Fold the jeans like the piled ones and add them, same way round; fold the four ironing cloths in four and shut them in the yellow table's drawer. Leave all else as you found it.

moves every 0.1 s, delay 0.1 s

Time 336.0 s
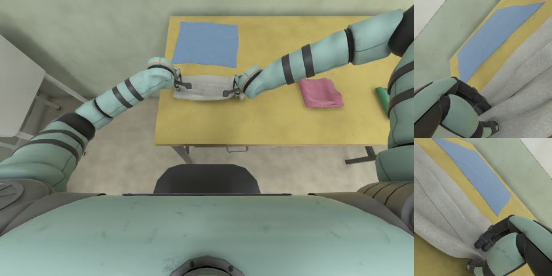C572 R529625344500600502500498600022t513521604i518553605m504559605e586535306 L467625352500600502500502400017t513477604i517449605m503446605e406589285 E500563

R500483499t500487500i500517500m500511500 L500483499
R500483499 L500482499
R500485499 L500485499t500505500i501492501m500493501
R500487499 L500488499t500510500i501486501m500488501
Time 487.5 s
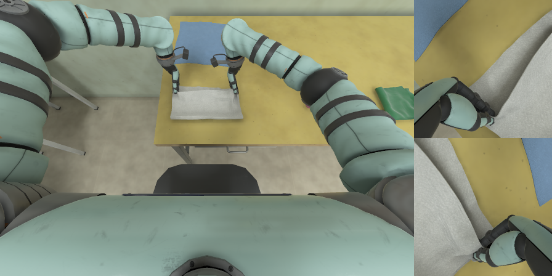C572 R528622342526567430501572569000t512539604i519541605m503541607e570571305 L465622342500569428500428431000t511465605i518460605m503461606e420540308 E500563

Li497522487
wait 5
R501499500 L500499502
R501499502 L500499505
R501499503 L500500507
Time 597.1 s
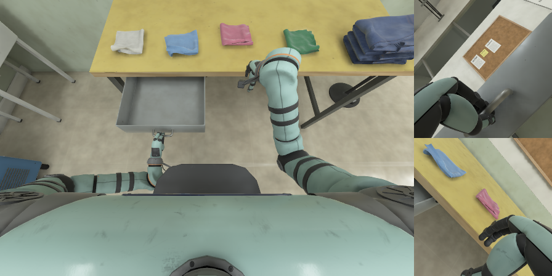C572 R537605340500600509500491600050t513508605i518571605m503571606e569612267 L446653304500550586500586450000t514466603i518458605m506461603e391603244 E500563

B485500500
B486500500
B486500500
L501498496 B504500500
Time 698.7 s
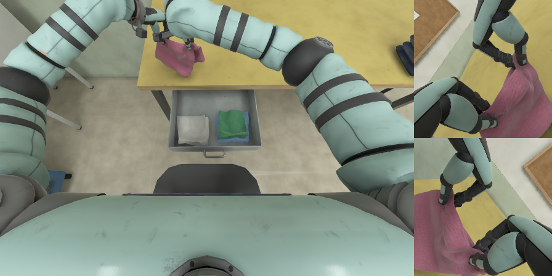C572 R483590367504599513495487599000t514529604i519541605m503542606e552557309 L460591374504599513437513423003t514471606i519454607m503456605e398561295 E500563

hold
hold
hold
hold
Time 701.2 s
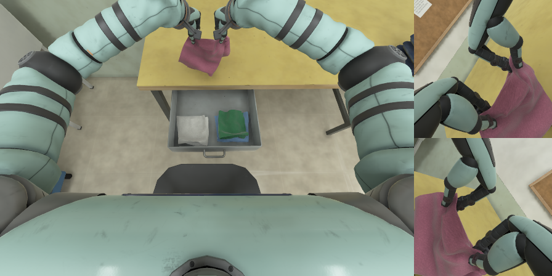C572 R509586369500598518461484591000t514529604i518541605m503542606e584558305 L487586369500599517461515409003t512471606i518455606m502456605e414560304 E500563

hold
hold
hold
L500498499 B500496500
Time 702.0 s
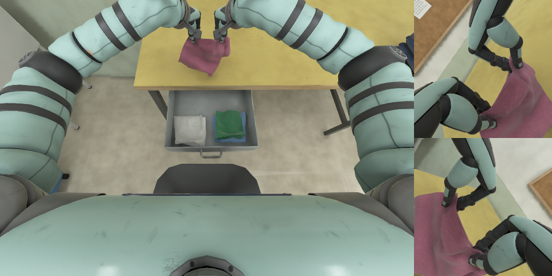C572 R510585369500598517461484591000t514529604i518541605m503542606e584558305 L488586369500599517461515409003t512471606i518455606m502456605e415560304 E500563

B504459500
B504452500
B504447500
B505443500
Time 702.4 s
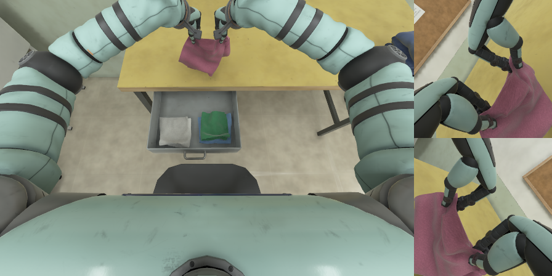C572 R510586369500598517461484591000t514529604i518541605m503542606e582558304 L488586369500599517461515409003t512471606i518455606m502456605e412560304 E500563

B506438500
B506435501
B506433501
B506431500
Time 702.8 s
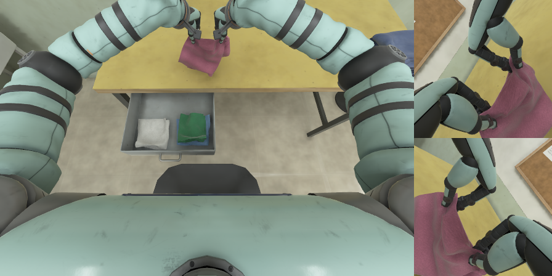C572 R509586369500598517461484591000t514529604i518541605m503542606e580558304 L487586369500599517461515409003t512471606i518455606m502456605e411560303 E500563

B506431500
B506432500
B505433500
B505435500
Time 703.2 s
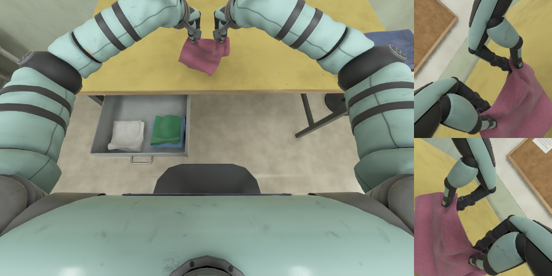C572 R509586369500598517461484591000t514529604i518541605m503542606e579558305 L487586369500599517461515409003t512471606i518455606m502456605e410560303 E500563

B505439500
B505444500
B505449500
B504454500
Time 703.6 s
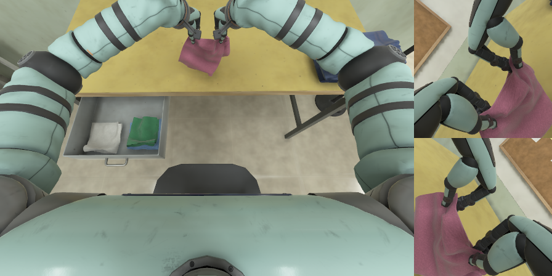C572 R509586369500598517461484591000t514529604i518541605m503542606e580558305 L487586369500599517461515409003t512471606i518455606m502456605e411560304 E500563

B503461500
B503468500
B502475500
B501483500
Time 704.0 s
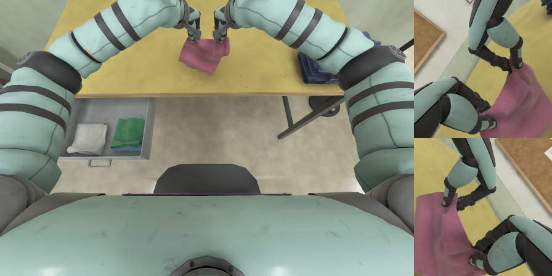C572 R509586369500598518461484591000t514529604i518541605m503542606e581558305 L487586369500599517461515409003t512471606i518455606m502456605e412560304 E500563

B501491500
B505497500
B515496500
R499500501 B528492499
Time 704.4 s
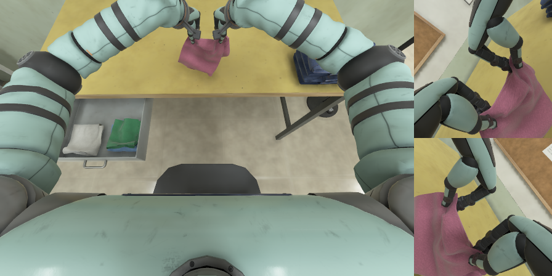C572 R509585369500598518461484591000t514529604i518541605m503542606e583558306 L487585369500599517461516409003t512471606i518455606m502456605e414560304 E500563

B538488499
B543487499
B540488499
B530491499
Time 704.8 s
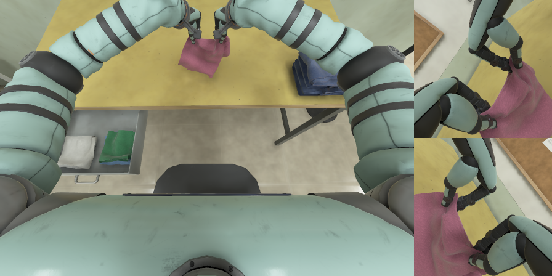C572 R509586369500599517461484591000t514529604i518541605m503542606e582558302 L487587369500599516461515409003t512471606i518455606m502456605e414560301 E500563

B515495499
hold
hold
hold
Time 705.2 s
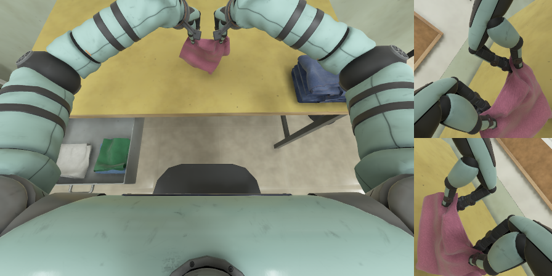C572 R509585368500598518461484591000t514529604i518541605m503542606e584557304 L487585368500599517461516409003t512471606i518455606m502456605e414560303 E500563

hold
hold
hold
hold
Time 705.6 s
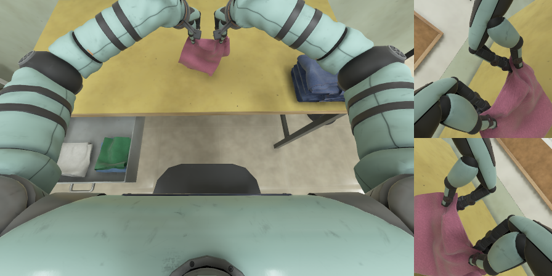C572 R509586369500599517461484591000t514529604i518541605m503542606e583558304 L487586369500599516461515409003t512471606i518455606m502456605e415560303 E500563

hold
hold
hold
hold
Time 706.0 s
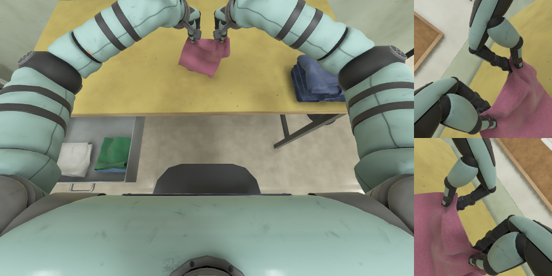C572 R509585369500598518461484591000t514529604i518541605m503542606e584558305 L487586369500599517461515409003t512471606i518455606m502456605e414560304 E500563

hold
hold
hold
hold
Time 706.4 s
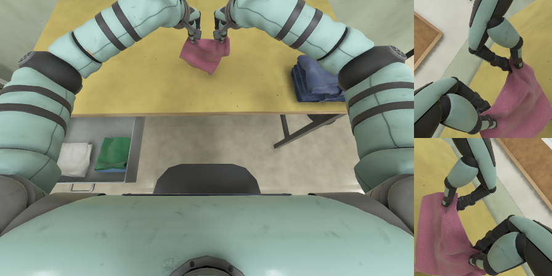C572 R509586369500598517461484591000t514529604i518541605m503542606e584558305 L487586369500599517461515409003t512471606i518455606m502456605e414560304 E500563

hold
hold
hold
hold
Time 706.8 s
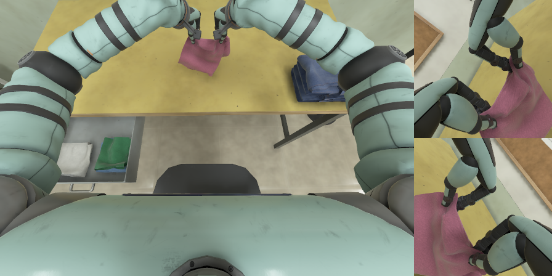C572 R509586369500598517461484591000t514529604i518541605m503542606e584558305 L487586369500599517461515409003t512471606i518455606m502456605e414560304 E500563

hold
hold
hold
hold
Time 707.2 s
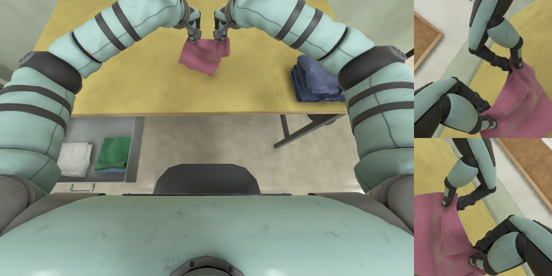C572 R509586369500598517461484591000t514529604i518541605m503542606e584558305 L487586369500599517461515409003t512471606i518455606m502456605e414560304 E500563

hold
hold
hold
hold
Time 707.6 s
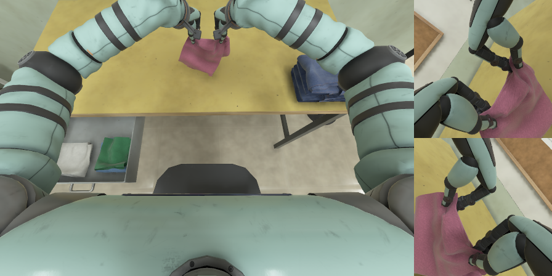C572 R509586369500598517461484591000t514529604i518541605m503542606e584558305 L487586369500599517461515409003t512471606i518455606m502456605e414560304 E500563

hold
hold
hold
hold
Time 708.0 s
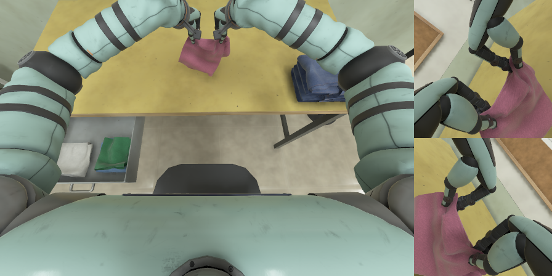C572 R509586369500598517461484591000t514529604i518541605m503542606e584558305 L487586369500599517461515409003t512471606i518455606m502456605e414560304 E500563

R496498505502500500500 L497498505502500500500
R493499510504500500500 L493498510505500500500
R491500512506500500500 L490499512506500500500
R490500511507500500500 L490500511507500500500
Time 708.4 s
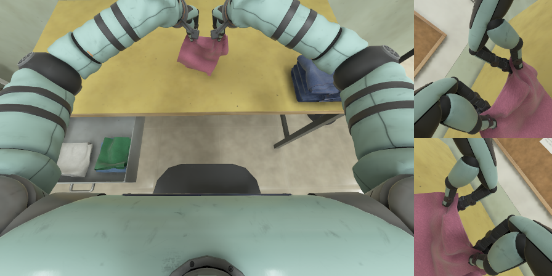C572 R507586372500598521461480590000t514529604i518541605m503542606e581558305 L485586372500598521461519410003t512471606i518455606m502456605e414561304 E500563

R490500507507500500500 L491500508508499500500
R491501503508500500500 L491501504508499500500
R491503498508500500500 L491503498508500500500
R492505494508500500500 L492504494508500500500
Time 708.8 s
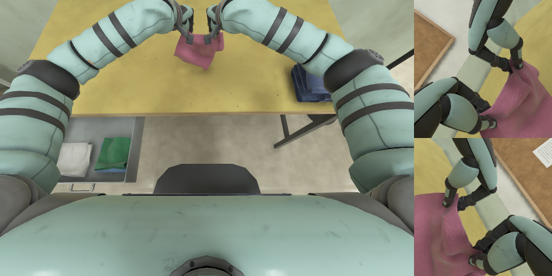C572 R503587376500595532461471587000t514529604i518541605m503542606e578561306 L481587376500595532461529413003t512471606i518454606m502456605e411563301 E500563

R492507491509500500500 L492508491508500500500
R493510489508500500500 L493510489508500500500
R496511486506500500500 L496511486507500500500
R499512483505500500500 L499512483505500500500
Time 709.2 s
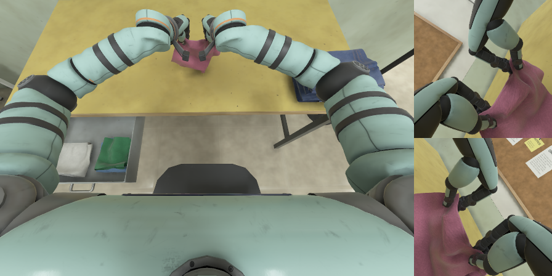C572 R500591372500590543461461583000t514529604i518541605m503542606e577567304 L478591372500590543461540417003t512471606i518454607m502455605e406569297 E500563

R500511481 L500511481
R500509480502500500500 L500509480502500500500
R500509480 L500509480
R500510480e505508494 L501510480
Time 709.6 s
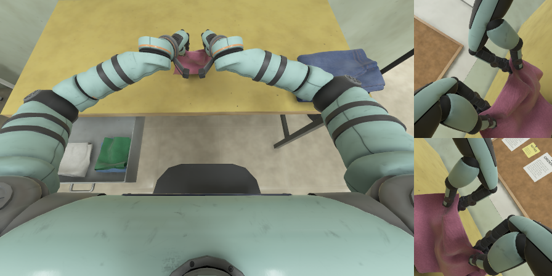C572 R500596364500588547461457581000t514529604i518541605m503542606e579573301 L478596364500588547461543419003t512471606i518454607m502455605e403575292 E500563

R500509480 L501510481
R501510481499500500500 L500510481499500500500
R501510481498500500500 L500510481498500500500e496506494
R500510481498500500500 L500509481498500500500e496505494
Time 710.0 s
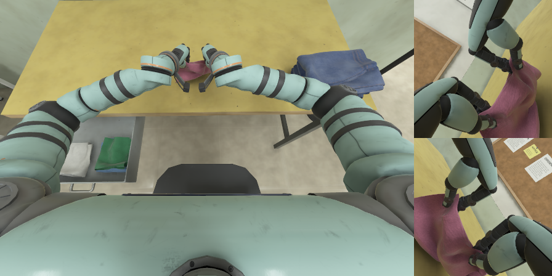C572 R500601356500589546461457582000t514529604i518541605m503542606e581578298 L478601356500589546461543418003t512471606i518454607m502455605e401580288 E500563

R500510482497500500500 L500510481497500500500e497507493
R500510482497499500500 L500510481497500500500e498507493
R500510482496500500500 L501511482496500500500e499506494
R500510482495500500500 L501510483495500500500
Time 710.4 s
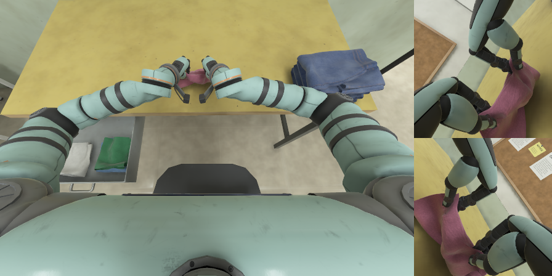C572 R500606348500591542461461583000t514529604i518541605m503542606e582582295 L478606348500591542461539417003t512471606i518454607m502455605e399583284 E500563

R501511482494500500500 L500510483494500500500
R500510483493500500500 L500510483494500500500
R500510484493500499500 L500510484494500500500
R500511485494500499500 L500511485493500500500
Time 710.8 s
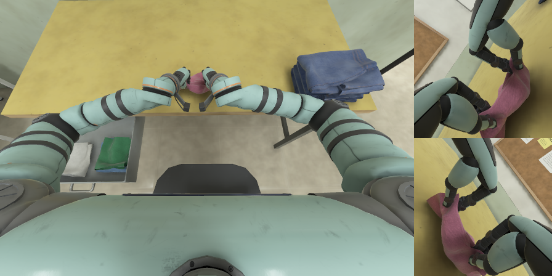C572 R500612341500594533461469587000t514529604i518541605m503542606e582586293 L478612341500594534461531413003t512471606i518454607m502455605e398586282 E500563

R500511486494500500500e501503498 L501511485493500500500
R501511486493500500500 L501511486493500500500
R501511487493500500500 L500511488493500500500
R500512489493500500500 L500512489493500500500
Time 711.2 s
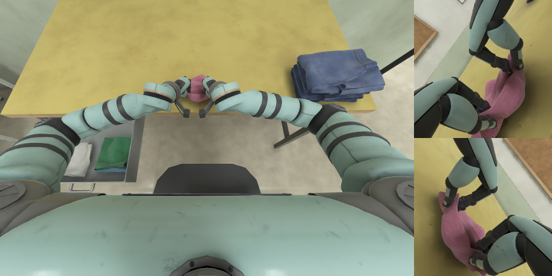C572 R500618334500597524461478589000t514529604i518541605m503542605e583588291 L478617334500597524461522411003t512471606i518455606m502455605e398588280 E500563

R500512491493500500500 L500513490493499500500
R500511492493500500500 L500511492494499500500
R500506495 L500506495496500500500
hold
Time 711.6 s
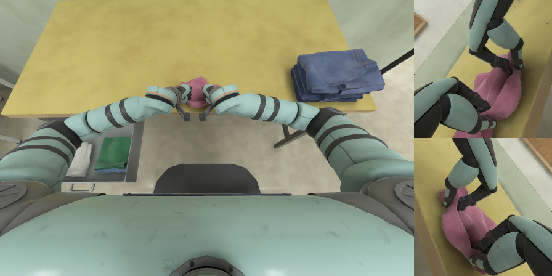C572 R500623331500599514461487591000t514529604i518541605m503542605e582590290 L478623331500599515462514409003t512471606i518455606m502456605e398589279 E500563

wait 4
R500499500 L500499500
hold
hold
hold
R501500498t503531484i496480488m501490494 L500500498t505465482i497523488m502508495
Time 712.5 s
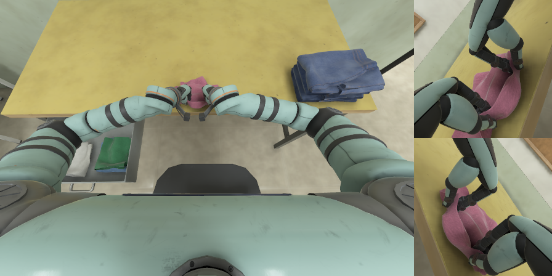C572 R500623331500599514461487591000t514529604i518541605m503541605e582590290 L478623331500599514461513409003t512471606i518455606m502456605e398589279 E500563

R501501497t501515494i499496497m500503498 L499501497t502483493i499508496m501497499
R501501497t499494500i500517502m500517500 L499501496t501506499i500487500m501487500
R501500496t499486500i500521500m499521500 L499500496t500515499i499483500m499483501
R502500496t499481500i499521499m500519500 L499500496t500517499i499481499m500482501e498497501
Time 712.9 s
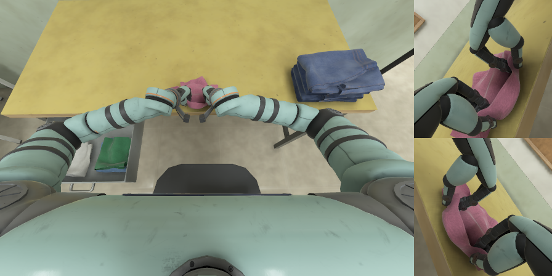C572 R500624330500599514461487591006t514530604i519548606m503550605e582591289 L477624330500599514461513409010t513472605i518449606m504448604e398590278 E500563

R502501496t499487501i499513499m500510500 L499501497t500513499i499488498m500490500
R502501496t499495500i499505500 L499501497t500504500i500496499m500496500
R502501496 L499500496
R501500497 L499500496m500501500
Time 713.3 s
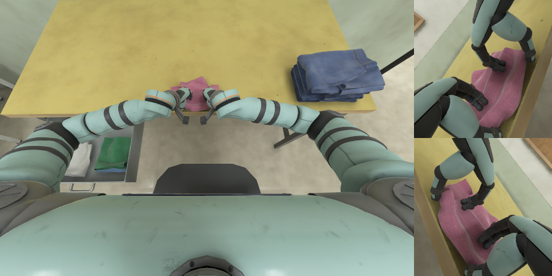C572 R501625328500599514461487591037t512514604i518564605m503564605e583591288 L477625328500599514461513409038t513486604i518435605m504435605e397589277 E500563

R501499497 L499500496i500501500
R501499496 L499499496
R501499496
R501499497 L500499497
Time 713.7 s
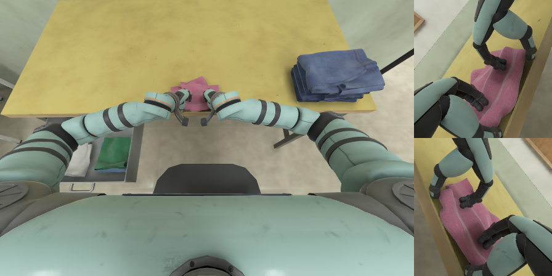C572 R501625327500599514461487591036t512515604i517564605m503564605e584592287 L476626327500599514461513409037t513485605i518436605m504436605e396589276 E500563

R501499497 L500499497
hold
L500498499
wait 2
R501490498 L500490498
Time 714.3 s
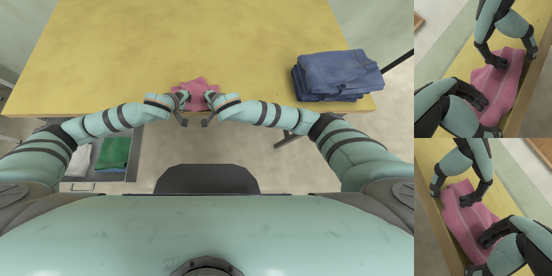C572 R501626327500599514461487591036t512515604i517564605m503564605e584592287 L476626327500599514461513409037t513485605i518436605m504436605e396590276 E500563

R501480497e501492506 L500481497
R502476498 L499477497500501501500
R504476499500498500500 L497476498500502501500
R508479502498494501500 L494479501499506500500
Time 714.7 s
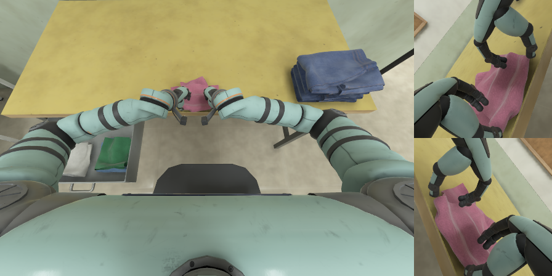C572 R502619326500599514461487591036t512515604i517564605m503564605e584590289 L476619326500599514461513409037t513485605i518436605m504436605e395587278 E500563

R512483506497491501500 L491483504498511499500
R513488508497488501500 L491487505497514499500
R513491509498487501500 L491490505497515499500
R513492509498487501500 L491492506497515499500
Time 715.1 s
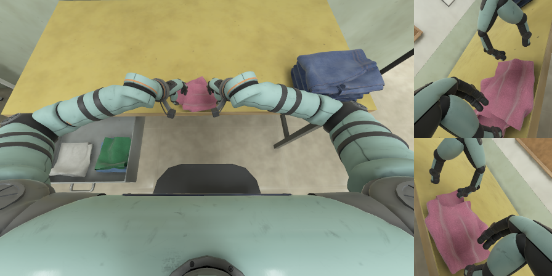C572 R506612328497599510449490585036t512515604i517564605m503564605e592583290 L473612327503599511448511415037t513485605i518436605m504436605e389578279 E500563

R513492509498487501500 L491493506498515499500
R513493511498487501500 L491493507498516499500
R512493513499486501500 L491493509499516499500
R512494514499487500500 L492494510500516500500
